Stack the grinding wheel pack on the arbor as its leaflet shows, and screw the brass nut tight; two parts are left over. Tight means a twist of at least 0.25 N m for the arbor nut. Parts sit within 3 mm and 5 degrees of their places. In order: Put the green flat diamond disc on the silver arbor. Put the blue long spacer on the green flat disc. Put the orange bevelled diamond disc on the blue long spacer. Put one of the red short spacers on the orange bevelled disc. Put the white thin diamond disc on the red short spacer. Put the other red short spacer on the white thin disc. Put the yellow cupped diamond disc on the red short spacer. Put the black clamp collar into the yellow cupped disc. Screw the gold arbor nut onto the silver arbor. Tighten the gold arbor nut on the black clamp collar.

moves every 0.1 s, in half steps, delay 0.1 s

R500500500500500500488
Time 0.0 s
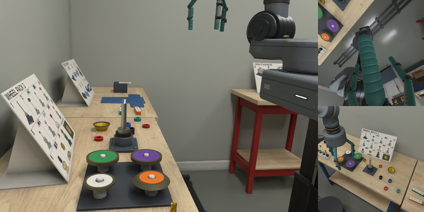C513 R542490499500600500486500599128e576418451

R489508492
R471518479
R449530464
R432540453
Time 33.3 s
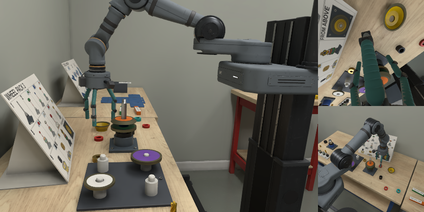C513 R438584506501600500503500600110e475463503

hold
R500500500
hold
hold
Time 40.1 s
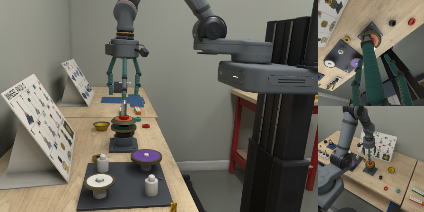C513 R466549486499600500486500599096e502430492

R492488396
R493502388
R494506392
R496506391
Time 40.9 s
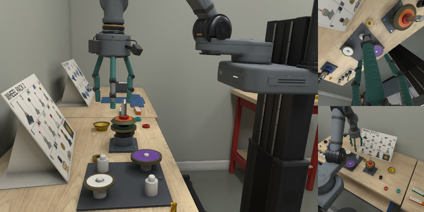C513 R463548441500600501486499599096e502434463

R495526396
R494532399
R494540404
R494554408
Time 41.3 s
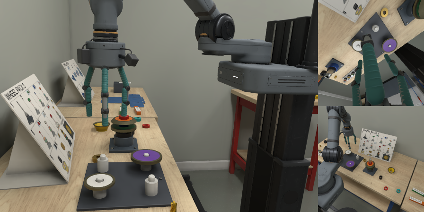C513 R462554418500600501486499599096e499442447

R493566420
R495574439
R495576462
R497564481
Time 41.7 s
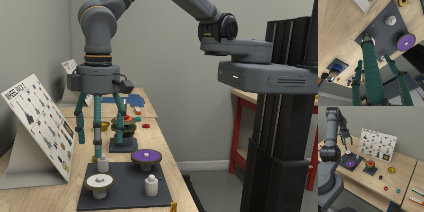C513 R462569402501600501486499599096e496456433

R498546496
R496524502
R499508503
hold
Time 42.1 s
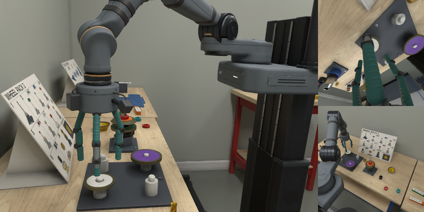C513 R461578401500600500486500599096e494464430

hold
hold
R499522503
R502544504
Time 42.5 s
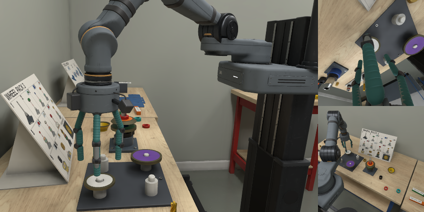C513 R461578401500600500486500599096e494463430

R502552504
R501548502
R500540500
R500526500
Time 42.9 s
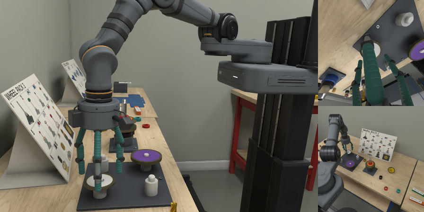C513 R462589402500600500486500599096e492470429

R500514500
hold
hold
hold
R500500500500500500470
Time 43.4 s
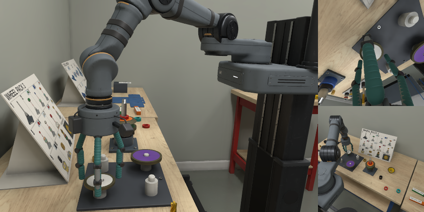C513 R462591402500600500486500599096e491473428

hold
hold
hold
hold
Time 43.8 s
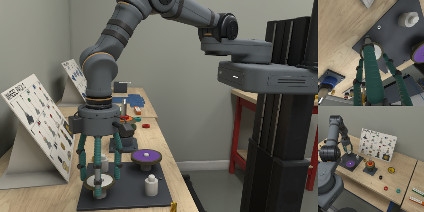C513 R462592402500600500486500599080e491473428

hold
hold
hold
hold
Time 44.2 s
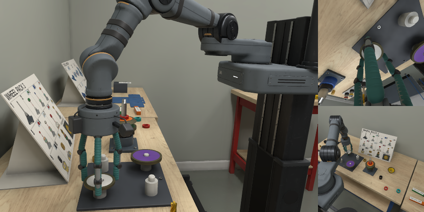C513 R462591402500600500486500599079e491473428

hold
hold
hold
R500478500
R501454502
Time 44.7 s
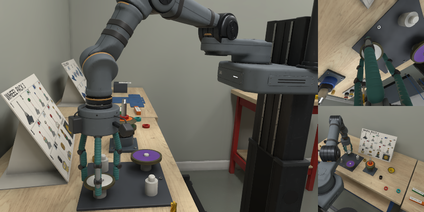C513 R462591402500600500486500599078e491473428

R501430506
R502416512
R502408524
R503408539
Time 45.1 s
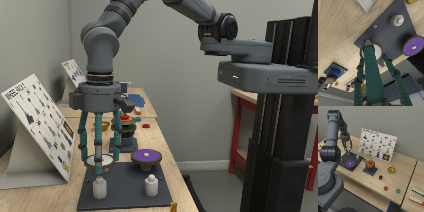C513 R462575404499600500486500599078e494462431

R503416557
R503424573
R504438584
R505448590
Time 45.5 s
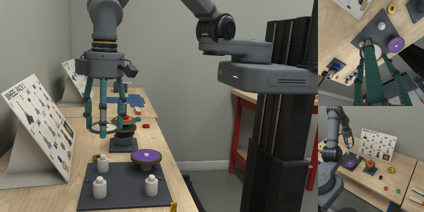C513 R462558417499600499486501599078e498446442

R505458595
R504466600
R505474602
R505478604
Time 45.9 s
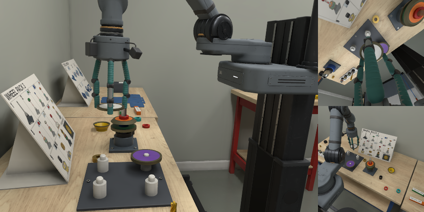C513 R463549437499600499486500599078e501436458

R504484605
R504488605
R506490605
R505492604
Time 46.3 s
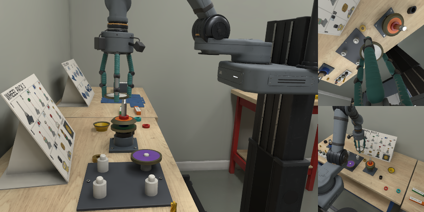C513 R464546460500600500486500599078e504430473

R504496605
R505500604
R504514593
R504526575
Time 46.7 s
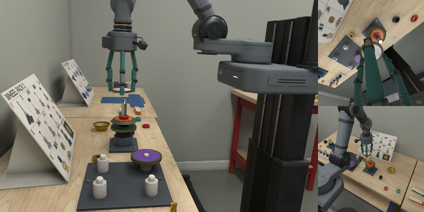C513 R465545482500600499486501599078e505428487

R503534544
R500534516
R499522503
hold
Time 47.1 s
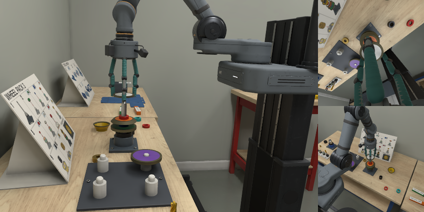C513 R465552491500600500486500599078e501431494

hold
hold
R500500500
hold
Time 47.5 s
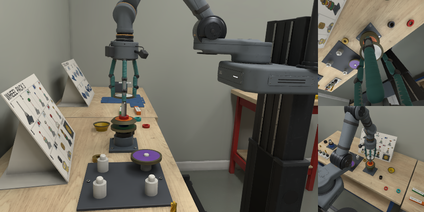C513 R465552491500600500486500599078e501431494

R500502500
R502510499
R502518499
R502526499
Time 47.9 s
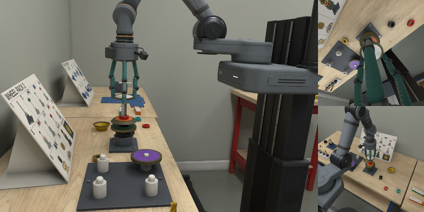C513 R466554491500600500486500599078e500432493

R500530500
R500538500
R500546500
R500548500
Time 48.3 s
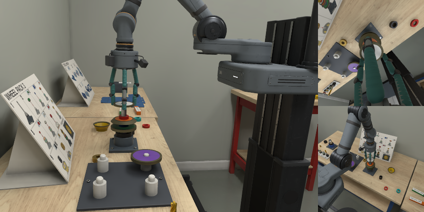C513 R466562491500600500486500599078e495435493

R500544500
R500532500
R500520500
R500508500
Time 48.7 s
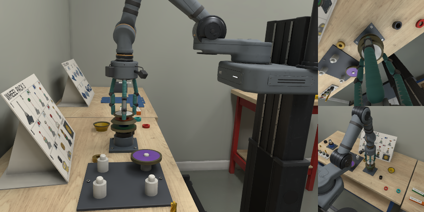C513 R466570491500600500486500599078e488441493

hold
hold
R500502500500498500511
R499500498
R500498500500500500500
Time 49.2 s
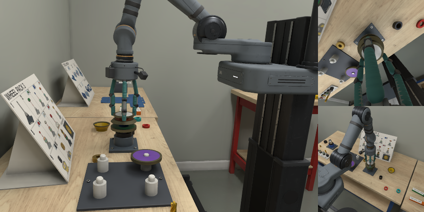C513 R466571491500600500486500599079e488442493

R500494500
R500476500
R500452500
R501428502
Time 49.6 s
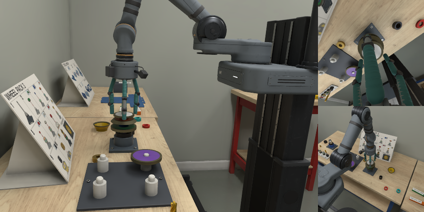C513 R465569490500600500486500599089e489440493

R504414507
R512418530
R518432559
R526462583
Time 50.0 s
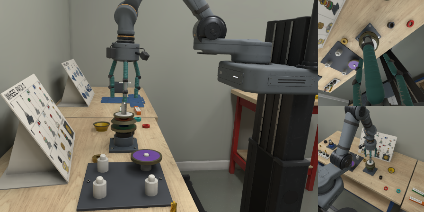C513 R466552493499600500485500599089e502430495

R531488597
R531504601
R530510599
R530518599
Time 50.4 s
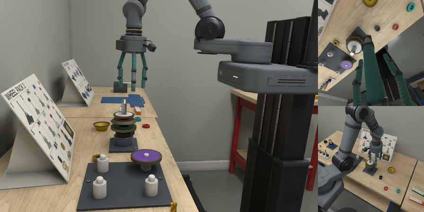C513 R472547512499600500485500599089e509427508

R529524598
R529532593
R527540590
R526552583
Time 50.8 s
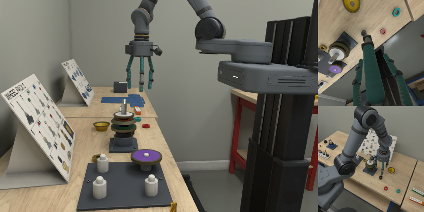C513 R479552533500600499486501599089e510429523

R522564575
R519578560
R514586547
R508586532
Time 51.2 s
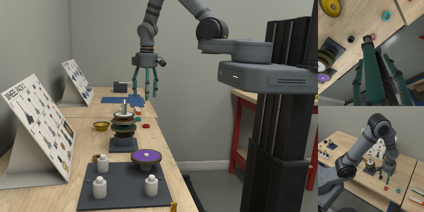C513 R484566549500600499486501599089e505438538

R505578518
R501562506
R500542500
R499520498
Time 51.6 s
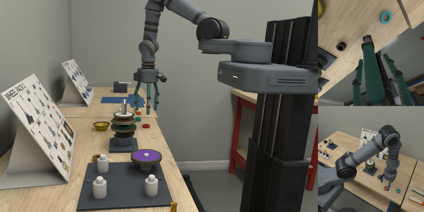C513 R485583554500600499486501599089e498452547

R500508500
hold
hold
hold
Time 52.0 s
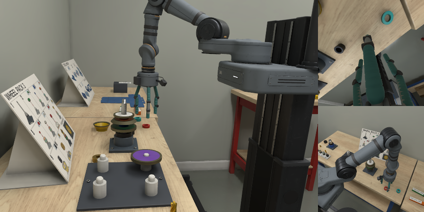C513 R485586554500600500486500599089e496455548

R501522497500500500467
R500542496
R498550496
R497548499
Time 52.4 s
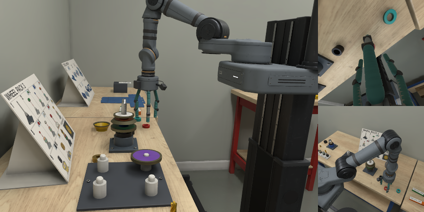C513 R485592554500600500486500599089e494459549

R500538500
R500526500
R500514500
hold
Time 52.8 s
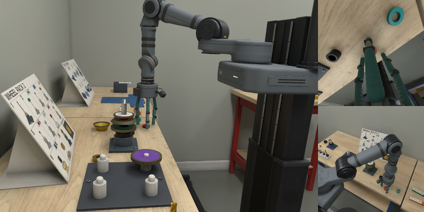C513 R485600554500600500486500599068e491467550

hold
hold
R500500500500500500468
hold
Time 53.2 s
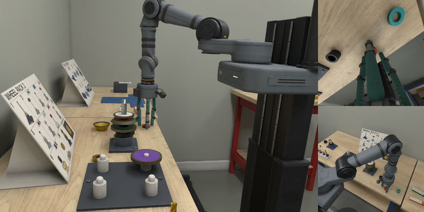C513 R485600554500600500486500599056e491467551

hold
hold
hold
hold
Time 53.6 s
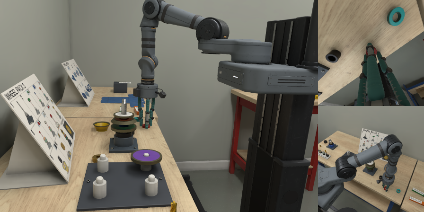C513 R485600554500600500486500599036e491467551

hold
hold
hold
hold
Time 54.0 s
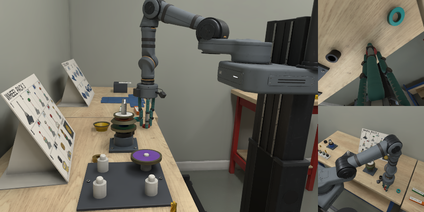C513 R485600554500600500486500599035e491467551

R500480500
R500456500
R501432497
R500416496
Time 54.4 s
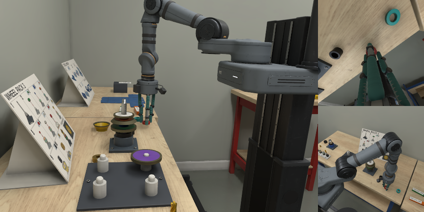C513 R485594554500600500486500599035e493463550

R497406490
R495404482
R491406471
R487408459
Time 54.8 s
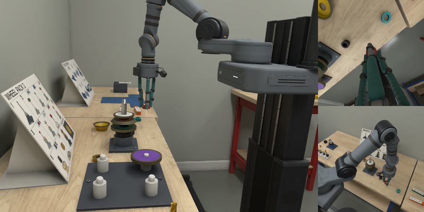C513 R484573551499600500486500599035e501445543

R483412448
R482422437
R477434428
R475444418
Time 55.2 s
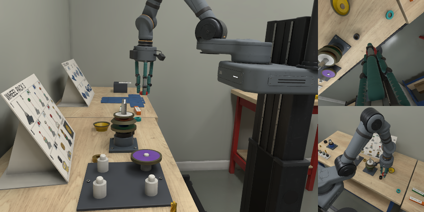C513 R481555539499600500486499599035e509432528

R471454411
R471464407
R470474405
R469482403
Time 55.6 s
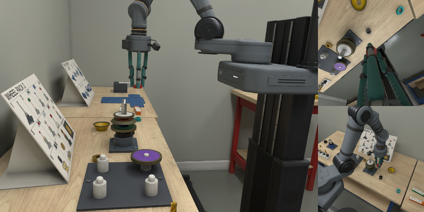C513 R475545520500600500486499599035e512426513

R468490402
R471496402
R473506410
R476518425
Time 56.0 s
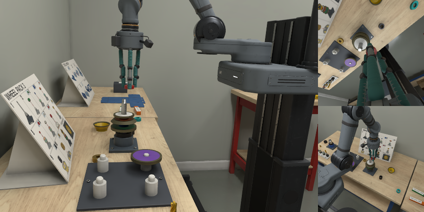C513 R468543499500600501486499599035e509426500

R484528454
R492530481
R498520496
R501508502
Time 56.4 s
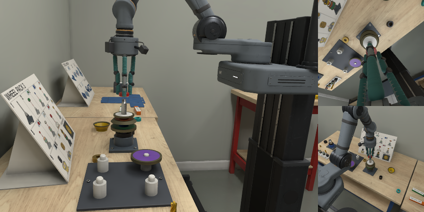C513 R466549490500600500486500599035e503429493

hold
hold
hold
R500500500
R500502500
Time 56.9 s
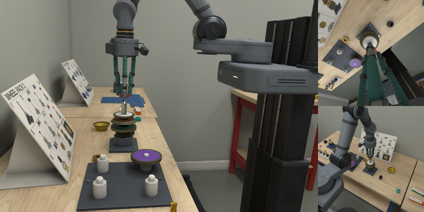C513 R466550491500600500486500599035e503430493

R500510500
R500518500
R500524500
R500528500
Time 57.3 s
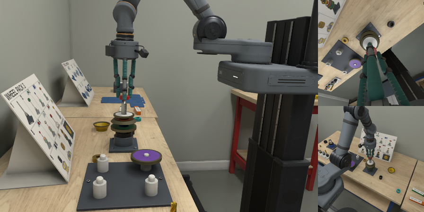C513 R466552490500600500486500599035e501431493

R500536500
R500542500
R500544500
R500540500
